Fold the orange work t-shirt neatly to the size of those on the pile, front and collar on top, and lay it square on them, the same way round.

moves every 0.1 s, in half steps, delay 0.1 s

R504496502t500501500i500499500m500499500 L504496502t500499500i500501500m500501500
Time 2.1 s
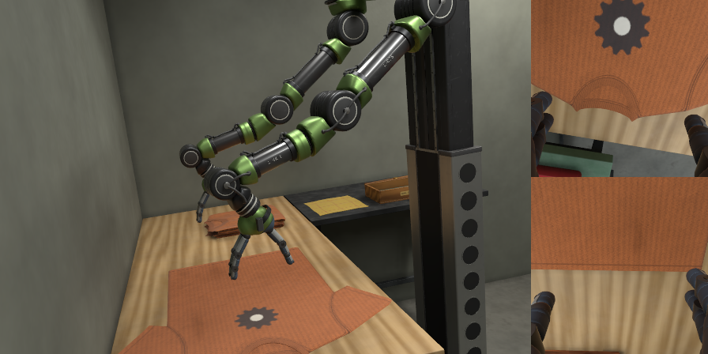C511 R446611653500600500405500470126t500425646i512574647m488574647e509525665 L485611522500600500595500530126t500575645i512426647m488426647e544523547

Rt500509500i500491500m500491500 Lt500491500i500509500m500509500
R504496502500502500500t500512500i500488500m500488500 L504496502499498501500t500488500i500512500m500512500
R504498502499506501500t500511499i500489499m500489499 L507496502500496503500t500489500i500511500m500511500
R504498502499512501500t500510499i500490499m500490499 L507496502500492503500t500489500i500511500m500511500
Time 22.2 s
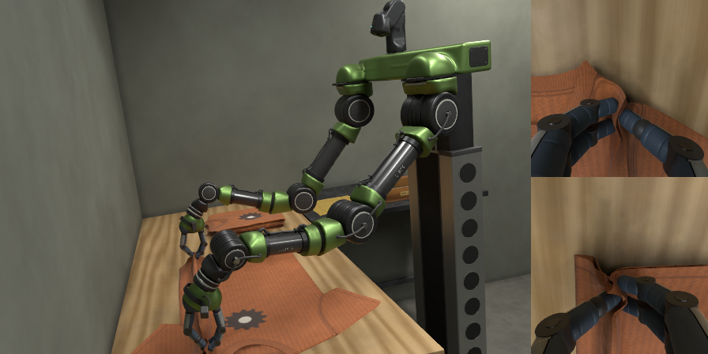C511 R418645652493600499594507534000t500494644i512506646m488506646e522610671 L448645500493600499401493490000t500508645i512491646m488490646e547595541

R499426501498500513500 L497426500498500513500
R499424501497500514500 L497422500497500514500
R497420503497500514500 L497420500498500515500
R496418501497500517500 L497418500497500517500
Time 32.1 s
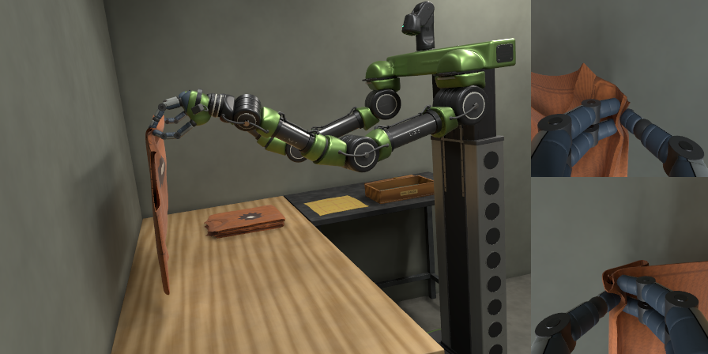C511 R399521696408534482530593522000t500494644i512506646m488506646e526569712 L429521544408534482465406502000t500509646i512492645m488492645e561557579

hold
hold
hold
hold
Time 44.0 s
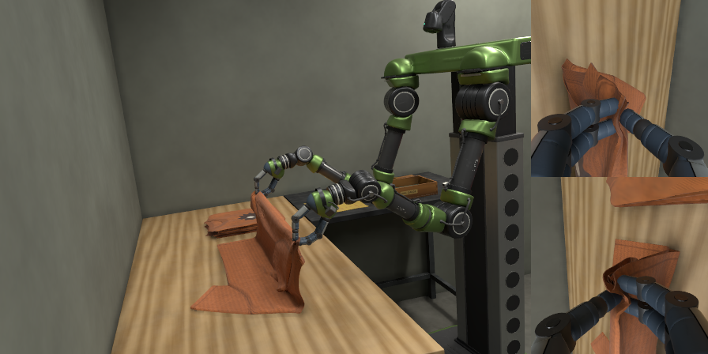C511 R482611713435575487570566530000t500494644i512506646m488506646e605625720 L513611561435575487425434495000t500509646i512492646m488491645e633622599

R562560511502500493500 L563560512502500493500
R562558511500500494500 L563558512502500493500
R562558513500500494500 L562558511502500493500
R562558513500500494500 L561556509
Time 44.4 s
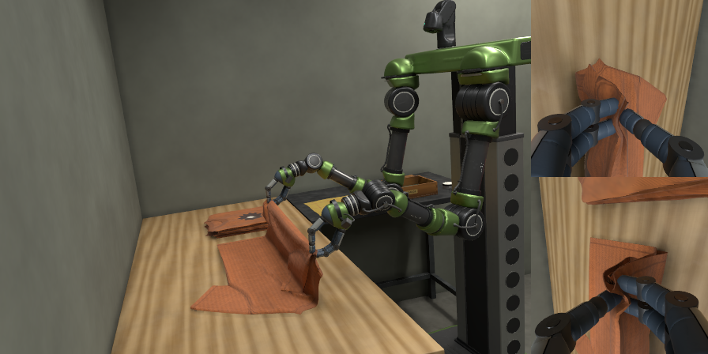C511 R493622715438577488572562530000t500494644i512506646m488506646e618628720 L524622563438578488422437494000t500508646i512492646m488491646e644626603

R560558512 L559558511502500496500
R559556511502500496500 L559556511502500496500
R558554512502500496500 L558554512502500496500
R556554510 L558554509
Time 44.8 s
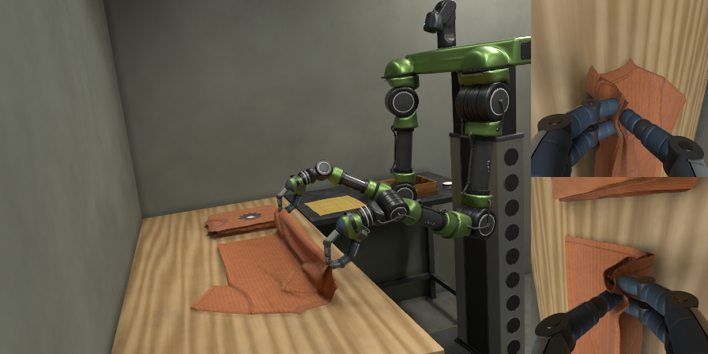C511 R504633717440579488574560530000t500494644i512506646m488506646e631629719 L535633565440579489421439494000t500508646i512492646m488491646e655629608

R556552510500500497500 L556552510500500497500
R555550512500500497500 L556550510500500497500
R553548510 L553548510
R549544509 L549544509
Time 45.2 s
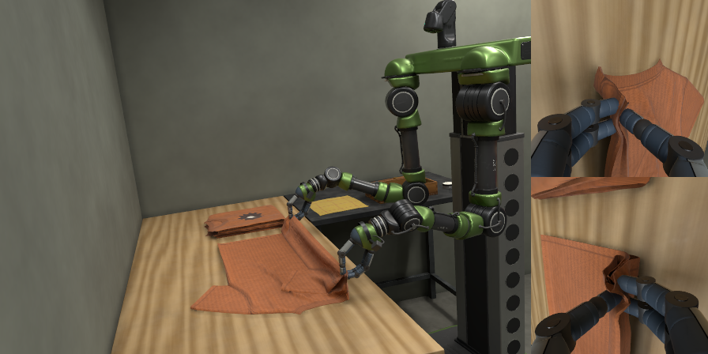C511 R514642719442580488575559530000t500494644i512506646m488506646e642629717 L545642567442580489420441494000t500508646i512492646m488491646e666629613

R544538509 L544538509
R538532508 L538532506
R531526507 L532526505
R528522507 L528520504
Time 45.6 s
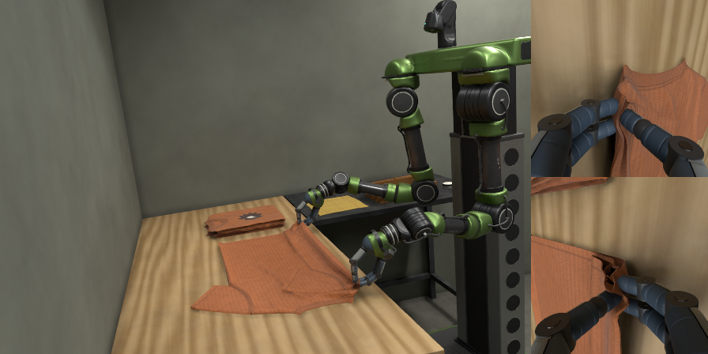C511 R522650721442581488575558531000t500494644i512506646m488506646e651628714 L553649568442581489419441493000t500508646i512492646m488491646e674629617

R524516505 L523514504
R520512504 L518512505
R513506502 L514508503
R508504503
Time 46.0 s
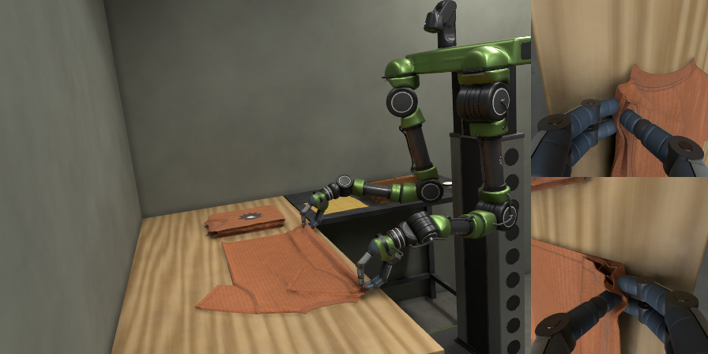C511 R526653721442581488575558531000t500494644i512506646m488506646e655627713 L557653569442581489419441493000t500508646i512492646m488491646e677628619

L506502500
hold
hold
hold
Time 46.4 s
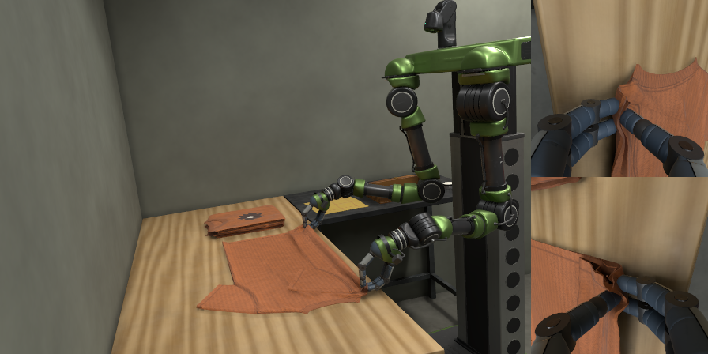C511 R527654722442581488575558531000t500494644i512506646m488506646e656626712 L558654569442581489419441493000t500508646i512492646m488491646e678628620

hold
hold
hold
R501500501
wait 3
Rt500529480i500475486m500476486 Lt500467477i500526486m500525487
Rt500519488i500484491m500485492 Lt500477485i500517491m500516492
Rt500499498i500502498m500502498 Lt500498496i500499498m500499498
Rt500484502i500515501m500515501 Lt500513500i500487501m500487501
Rt500481502i500517501m500517501 Lt500516501i500484501m500485501
Rt500482502i500515501m500516501 Lt500517501i500486501m500487501
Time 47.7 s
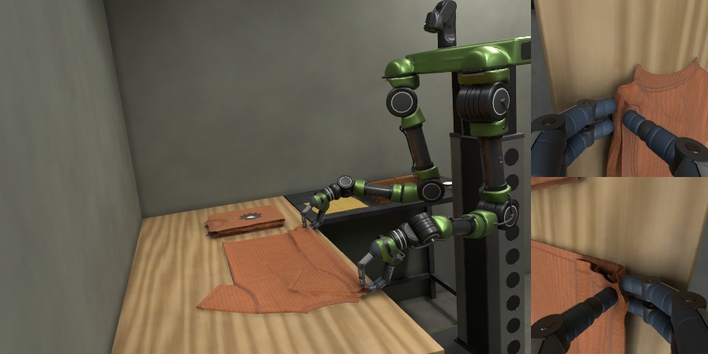C511 R527654722442581488575558531011t500486644i512514646m488514646e656626712 L558654569442581489419441493013t500515645i512485646m488485646e678628620

Rt500493501i500506501m500507501 Lt500507500i500494500m500494500
Rt500499500i500502500m500502500 Lt500501500i500499500m500499500
Rt500502500m500501501
hold
L501498501t500499500
R503498500 L503496500
Rm500502501 L504496502
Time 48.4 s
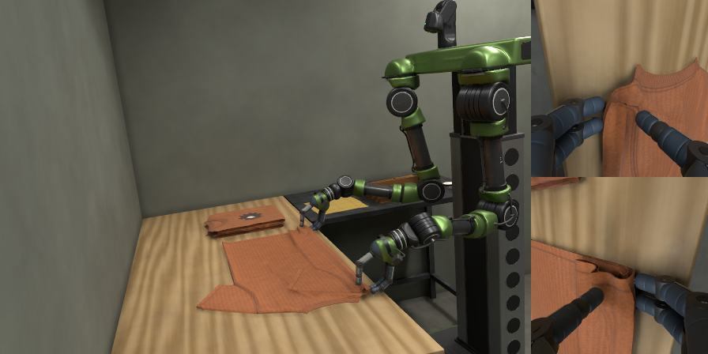C511 R527654722442581488575558531030t500476645i512523646m488522646e656626712 L558654569442581489419441493030t500525645i512477646m488477646e678628620

R504496502 L504496502
R506496500 L504496502
R506496500 L506496500
R506496500m500500499 L507494502
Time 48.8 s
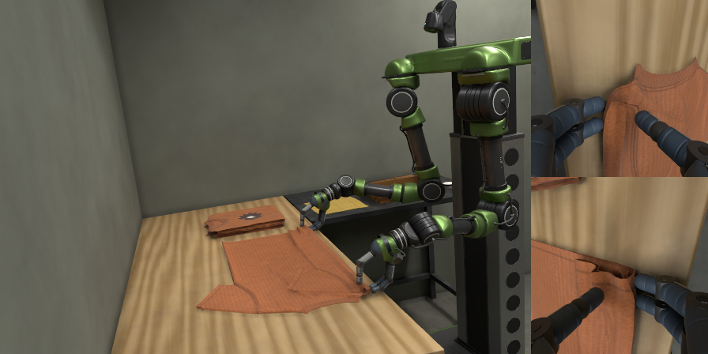C511 R527653722442581488575558531030t500476645i512523646m488523647e656626712 L558653569442581489419441493030t500524645i512477646m488477646e678628620

R507494502 L507494502
R507492502m500499500 L507494502
R508492503 L508492500
R510490502 L510490502
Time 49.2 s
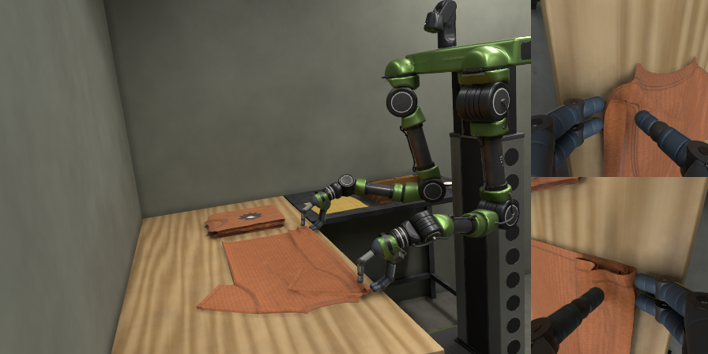C511 R528653722442581488575558531030t500476645i512523646m488523646e657626712 L559652570442581489419441493030t500524645i512477646m488477646e679628621

R514488503501500499500 L514488503500500497500
R517486503500500497500 L517486503
R520484504502500496500 L520484504500500494500
R521480505500500494500 L523480504500500494500
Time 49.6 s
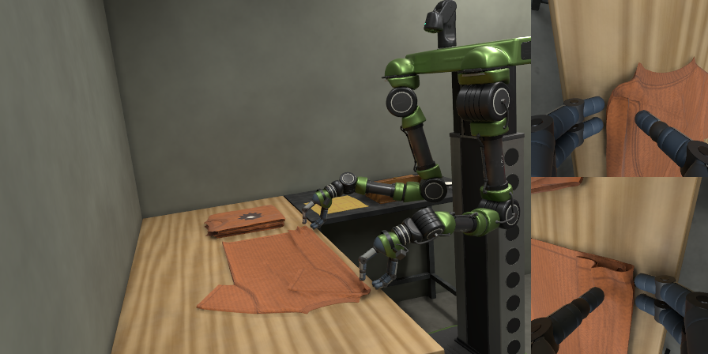C511 R530651722443581489576558531030t500476645i512523646m488523647e658626711 L561651570443581489419442494030t500524645i512477646m488477646e680628621

R520478504502500493500 L520478504502500493500
R517476503502500493500 L517476503502500493500
R511474503503500492500 L511474503503500492500
R507472502502500490500 L507472502502500490500
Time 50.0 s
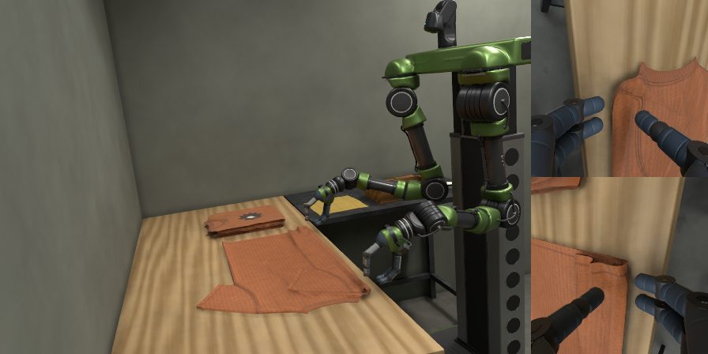C511 R534647723446583489578554531030t500476645i512523646m488523647e659625711 L564647571446584489416446493030t500524645i512477646m488477646e681628622

R503470500502500487500 L504470502502500487500
R503468500502500482500 L501468501503500483500
R501464501504500477500 L500464500505500479500
R500462500505500476500 L500462500505500476500
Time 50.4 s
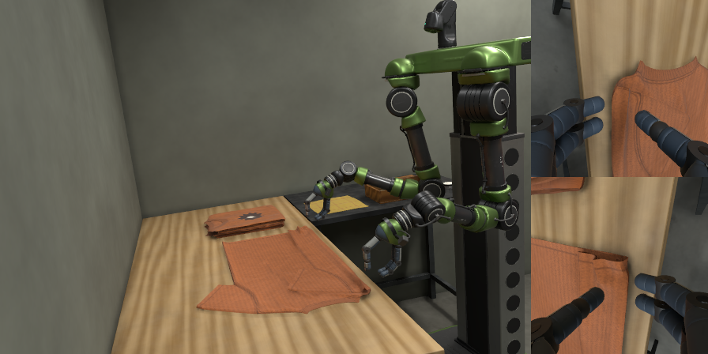C511 R535642723453587491582548532030t500476645i512523646m488523647e655627712 L565642571453588491413452492030t500524645i512477646m488477646e677628620

R500460500505500473500 L500460500505500473500
R500460500505500473500 L500460500504500472500
R499466501505500476500 L500466500505500476500
R500476500503500483500 L500476500503500483500
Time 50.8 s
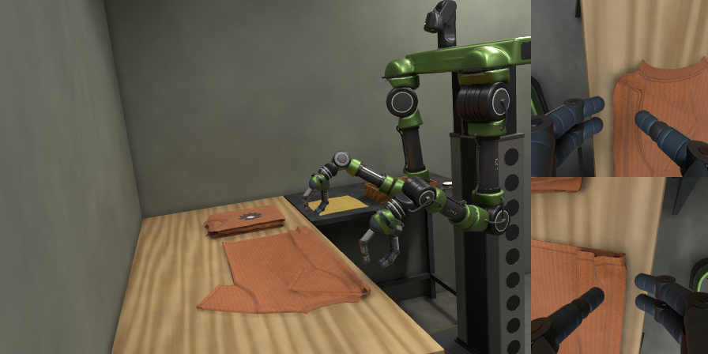C511 R535636723467594493588533533030t500476645i512523646m488523647e643629716 L565636571467594493406467491030t500524645i512477646m488477646e667629613

R501486501502500490500 L503486500502500490500
hold
hold
hold
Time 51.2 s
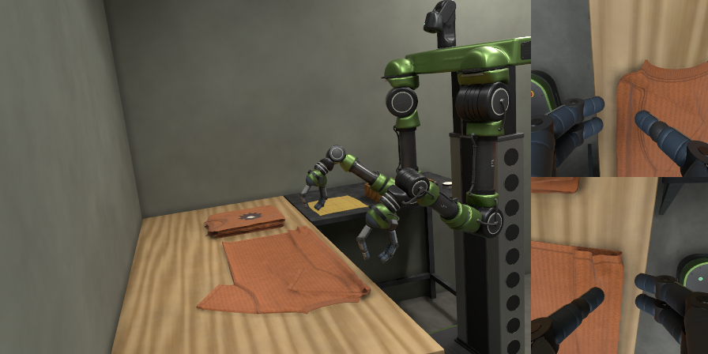C511 R535633723475597495591526534030t500476645i512523646m488523647e636629718 L566633571475597495404474491030t500524645i512477646m488477646e661629610

hold
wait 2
L500500500
R501500499 L499500501
hold
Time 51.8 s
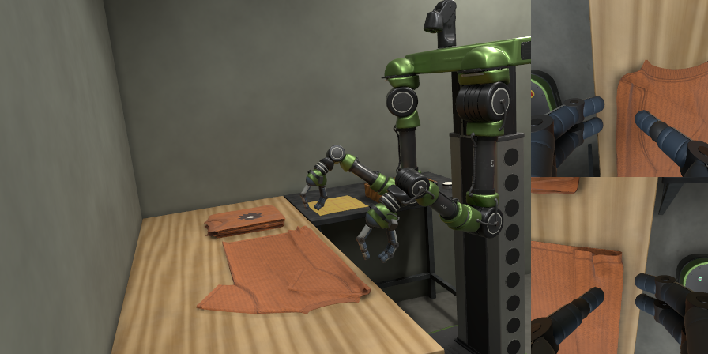C511 R535633723475597495591526534030t500476645i512523646m488523647e636629718 L565633571475597495404474491030t500524645i512477646m488477646e661629610

hold
hold
B501500500
B507497500
B518491500
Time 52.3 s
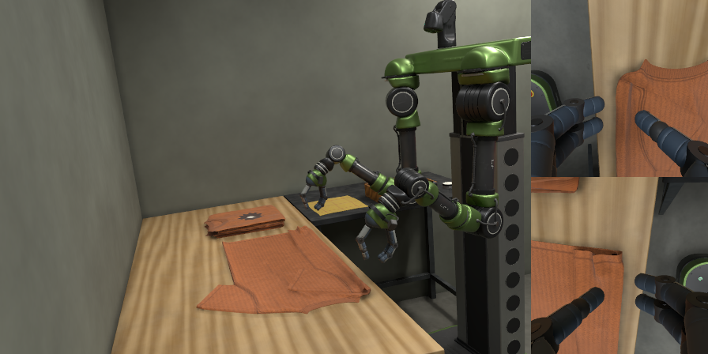C511 R535633723475597495591526534030t500476645i512523646m488523647e636629718 L565633571475597495404474491030t500524645i512477646m488477646e660629610

B531485500
B542480500
B550477500
B554474500
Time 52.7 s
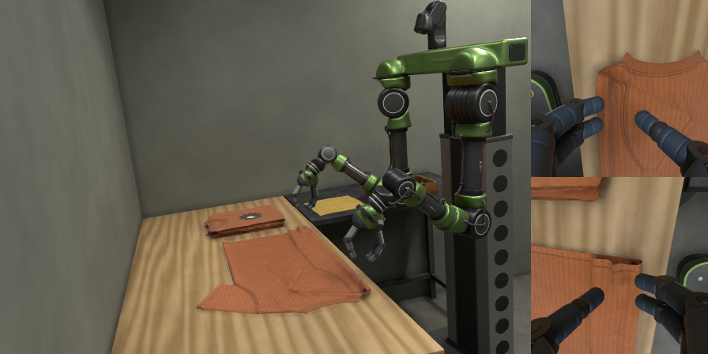C511 R522632725474596495590526534030t500476645i512523646m488523647e623629719 L553632573474597495404474491030t500524645i512477646m488477646e647629612

B555474500
B552476500
B545479500
B536483500
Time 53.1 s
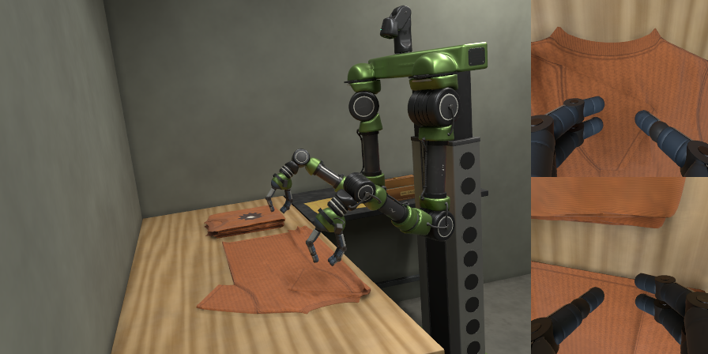C511 R495633728475597495591525534030t500476645i512523646m488523647e598629723 L526633576475597495404475491030t500524645i512477646m488477646e622629615

B525488500
B512494500
hold
hold
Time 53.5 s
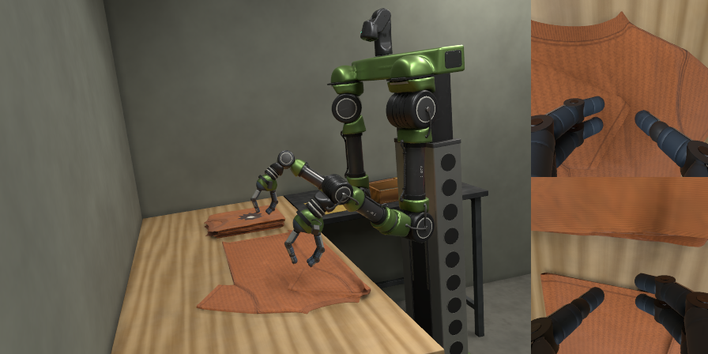C511 R482634730475597495591525534030t500476645i512523646m488523647e585629725 L513633578475597495404475491030t500524645i512477646m488477646e609629617

hold
hold
hold
hold
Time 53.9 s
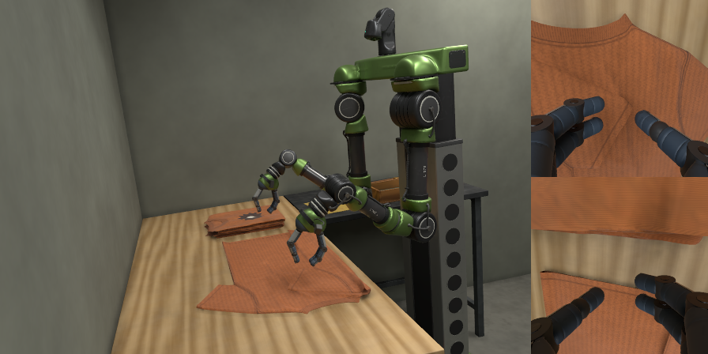C511 R484633730474597495591526534030t500476645i512523646m488523647e585629725 L515633578475597495404474491030t500524645i512477646m488477646e610629617

hold
hold
hold
hold
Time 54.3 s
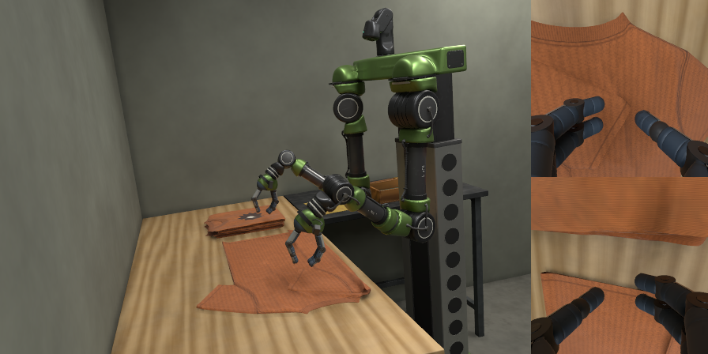C511 R483633730475597495591526534030t500476645i512523646m488523647e585629725 L514633578475597495404474491030t500524645i512477646m488477646e609629617

hold
R499500499m500499500 L494498500t500501500i500499500m500499500
R493500496t500504499i500497500m500496499 L487498501
R486500491500500497500t500502500m500498500 L472498502500500497500
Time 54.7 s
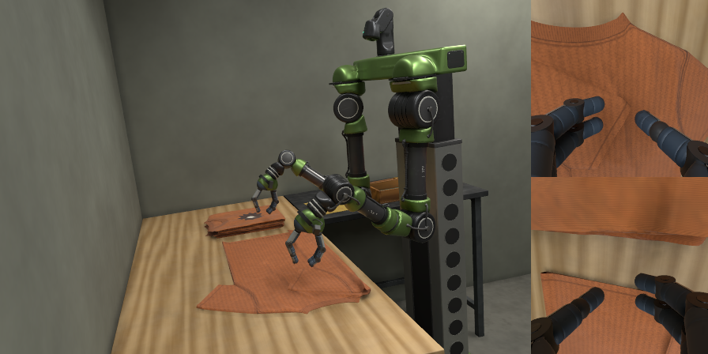C511 R483633730475597495591526534030t500476645i512523646m488523647e585629725 L514633578475597495404474491030t500524645i512477646m488477646e609629617

R478500485502498496500t500504499i500497499m500496499 L458500501500500494500t500501500
R470502479502498493500t500500501i500499500m500501500 L438500501502502493500
R460504472502498493500m500501500 L424500500502502493500
R452506469502498490500 L408502501502502493500
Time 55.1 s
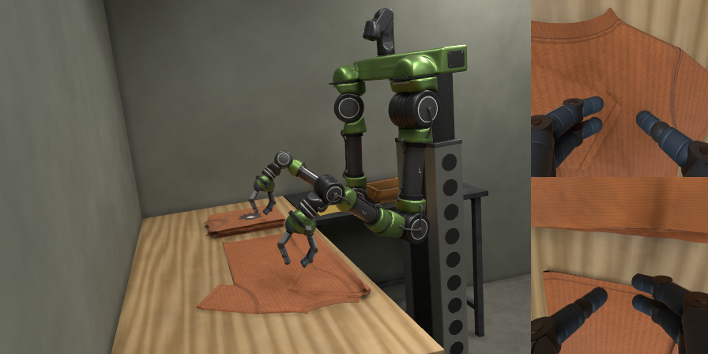C511 R480633728477597495591523535023t500479645i512520646m488519646e580629726 L507633578478597495403477491032t500525645i512476646m488476646e602628614

R446508466502498490500t500499500 L397502501500502492500
R442510461502496490500 L387504502500502489500
R438512460503496489500 L380506500502502490500
R438512460503498489500 L381508499502502490500
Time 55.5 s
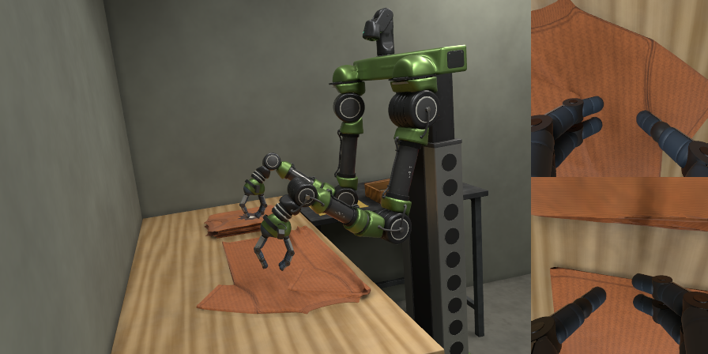C511 R470635722483599496592517536026t500478646i512521646m488521646e569628726 L488634578484599496402483492032t500526645i512476646m488476646e585624609

R440514463502498490500 L387510496502502490500
R445516464502498490500 L394512498502502490500
R449518466502498493500 L398514496502502493500
R452520469502498493500 L404520497502502493500
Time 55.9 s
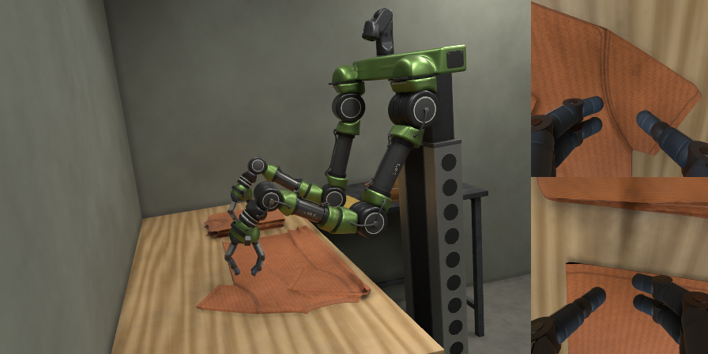C511 R459638715491600498592510538026t500478646i512521646m488521646e556626725 L467636578491600498401491493032t500526645i512476646m488476646e566614605

R454522472502498493500 L410526494502502493500
R458524473502498493500 L418530494502502493500
R461524476502498493500 L427532495500500494500
R470522479 L439532496500500497500
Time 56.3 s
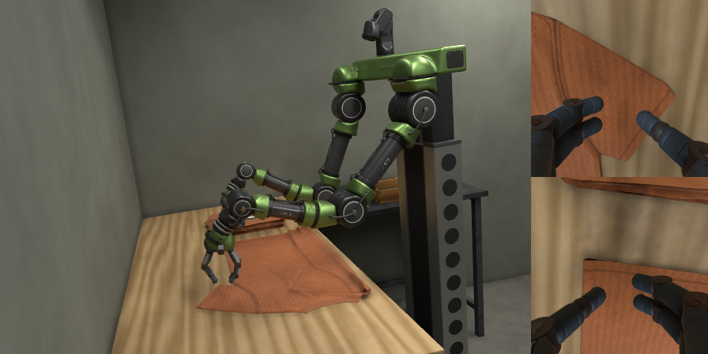C511 R450643709496600499592504539026t500478646i512521646m488521646e547623723 L450641577497600499400497494032t500526645i512476646m488476646e551603602

R475518485502500496500 L451528497500500497500
R482514489500500497500 L463522496
R488512492500500497500 L475516496
R492508494 L483512497500500500500
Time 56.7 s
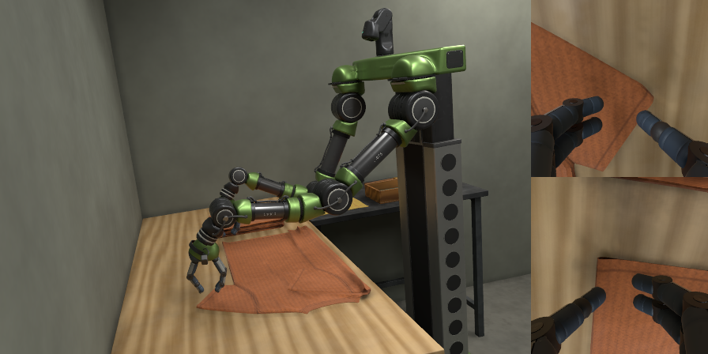C511 R445646706499600500592501540026t500478646i512521646m488521646e542621721 L440646576500600499400500494032t500526645i512476646m488476646e542591600

R496504496 L490508498
R499502499
hold
hold
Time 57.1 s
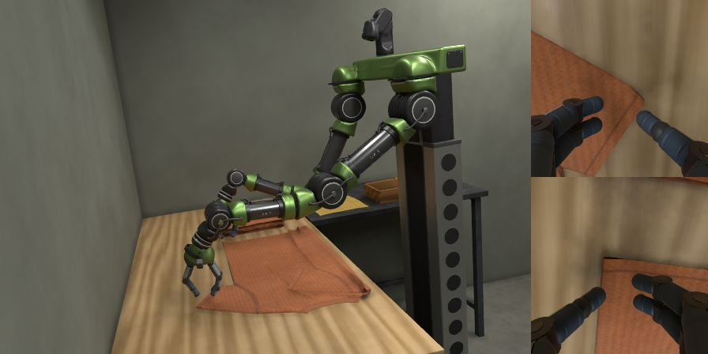C511 R443648705500600500592500540026t500478646i512521646m488521646e541620721 L437648576500600499400500494032t500526645i512476646m488476646e539587600

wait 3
R503498500 L506498500
hold
hold
L503496500
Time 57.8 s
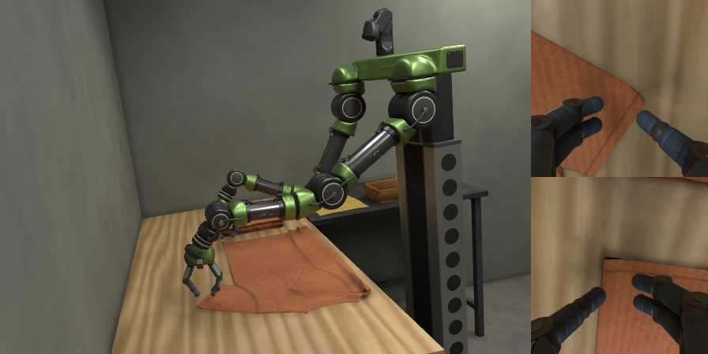C511 R443648705500600500592500540026t500478646i512521646m488521646e541620721 L438648576500600499400500494032t500526645i512476646m488476646e539588600

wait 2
R503500500 L503500500
R503504500 L503504500
R503512500 L506512500
R503518500 L506518500
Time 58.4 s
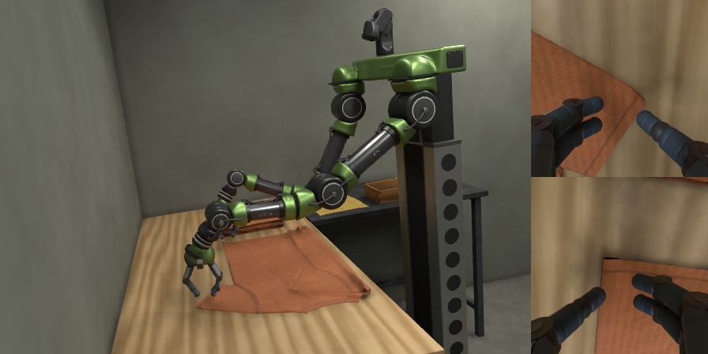C511 R443648705500600500592500540026t500478646i512521646m488521646e541620721 L437648576500600499400500494032t500526645i512476646m488476646e539587600

R503526500 L506526500
R501530499 L506528500
R503530497 L506528500
R503524497 L506524500
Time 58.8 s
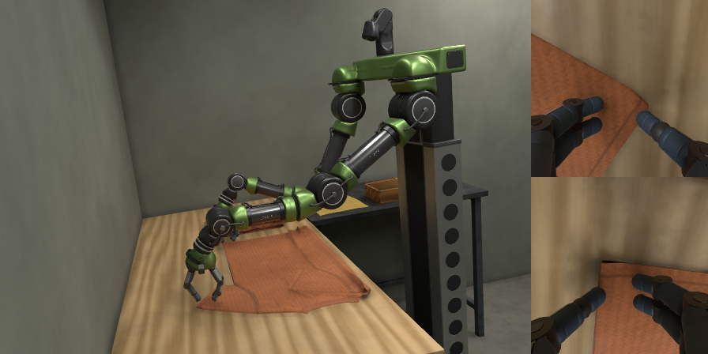C511 R444653705500600500592500540026t500478646i512521646m488521646e543621721 L438653576500600499400500494032t500526645i512476646m488476646e539587600

R503518500 L503518500
R503512500 L503510500
hold
hold
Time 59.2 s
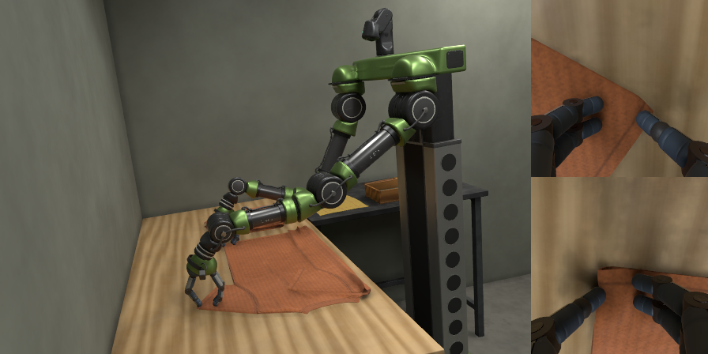C511 R444656705500600500592500540026t500478646i512521646m488520646e544621721 L438656576500600499400500494032t500525645i512476646m488476646e538586599

Ri500501501
hold
Rm500501501 Lm500500501
Rt500504500i500497501m500497501 Lt500497500i500503500m500503500
R504502502t500505500i500495500m500496500 L506502500t500496500i500504500m500504500
R506504503t500505500i500495500m500495500 L508502500t500496500i500504500m500505500
